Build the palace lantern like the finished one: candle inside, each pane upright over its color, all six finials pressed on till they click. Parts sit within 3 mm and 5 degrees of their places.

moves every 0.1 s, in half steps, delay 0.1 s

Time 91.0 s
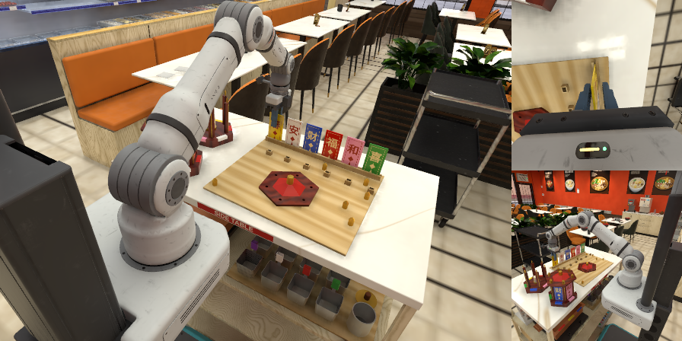C535 R529639517500600500553500585012e495538441

hold
hold
hold
hold
R500482500
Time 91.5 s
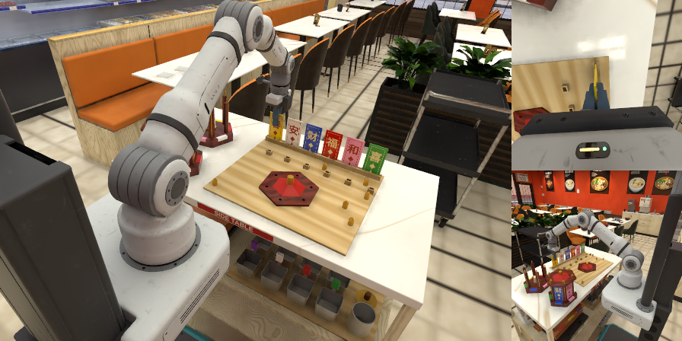C535 R529638517500600500553500585002e495538440

R499462502500502500500
R496454502500508500500
R489454504500516500500
R477446509500532500500
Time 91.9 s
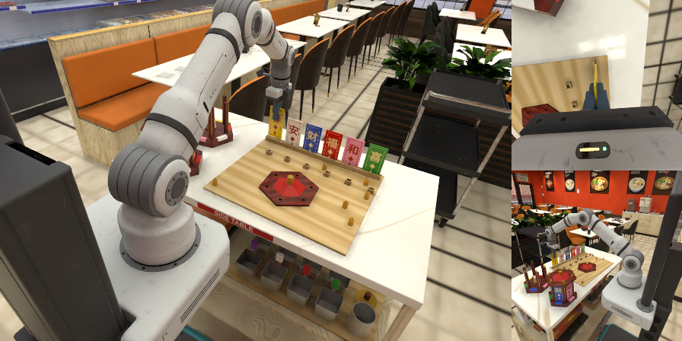C535 R528630517500600500558500581002e493534439

R463434515500552500500
R452424519500568500500
R446420522500578500500
R445424524500582500500
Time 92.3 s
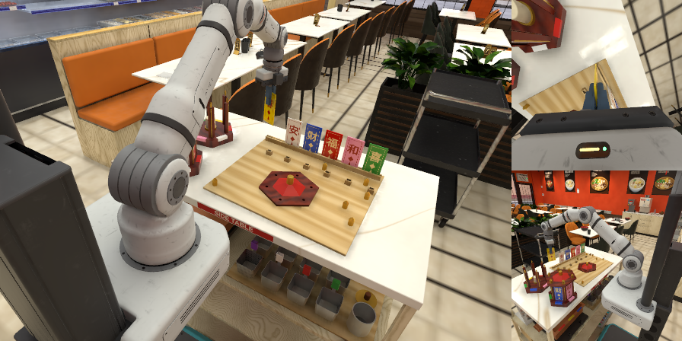C535 R520617520500600500585500553002e489530437

R443430522500582500500
R442438524502582501500
R442444524502582501500
R443452522502582501500
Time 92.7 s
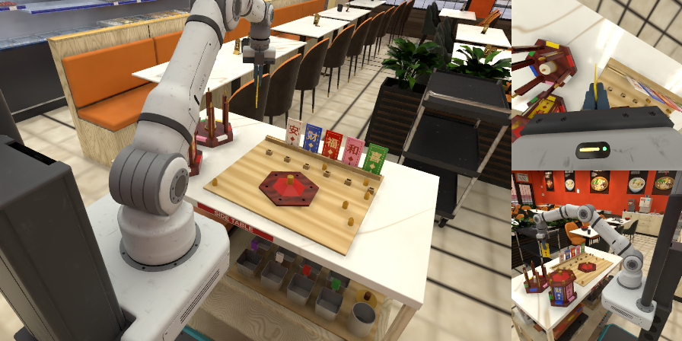C535 R506601526500600500599500487002e481527438

R443456522502582501500
R443460522500582500500
R443466522499582502500
R444472525500582503500
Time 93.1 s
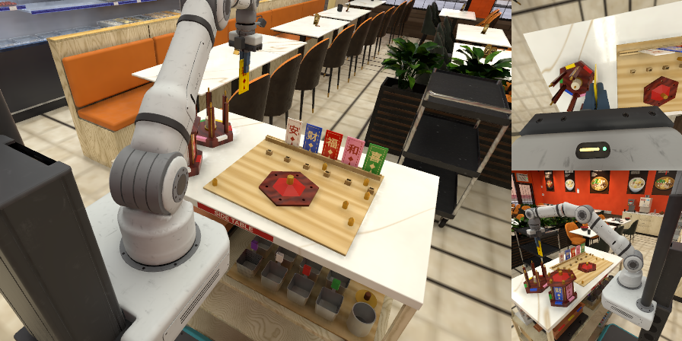C535 R495593531501600500578499438002e477527439

R445476524502584501500
R443484522500584500500
R443490522500582500500
R445498524502580501500
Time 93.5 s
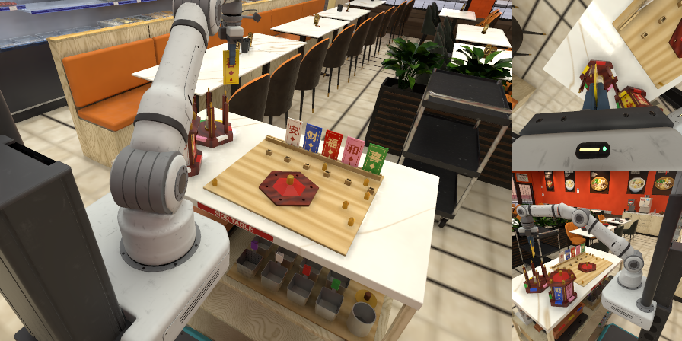C535 R483588536500600500528500404002e471531443

R448504521502576501500
R456508517500564500500
R466512515500550500500
R479516509502532501500
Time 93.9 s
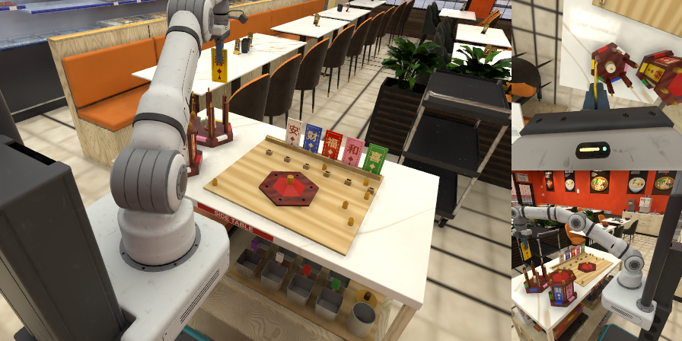C535 R472590540500600500473500404002e466538448

R490518502502516501500
R497510500
hold
hold
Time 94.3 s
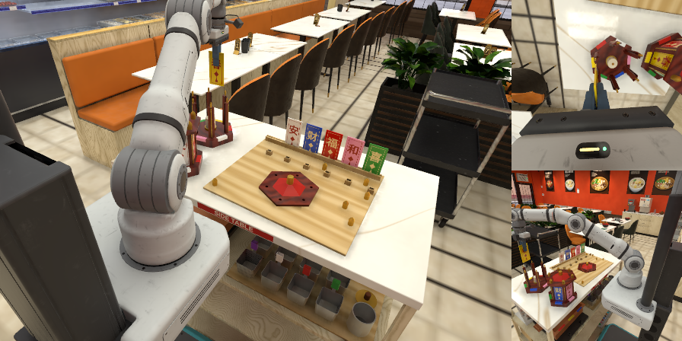C535 R470592541500600500466500406002e465538448

hold
hold
hold
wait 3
R498512499
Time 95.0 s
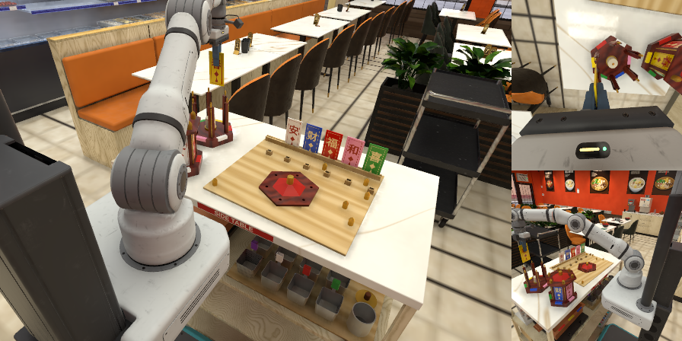C535 R471592541500600500466500406002e465538448

R498526499
R500534500
R500532500
R500526500
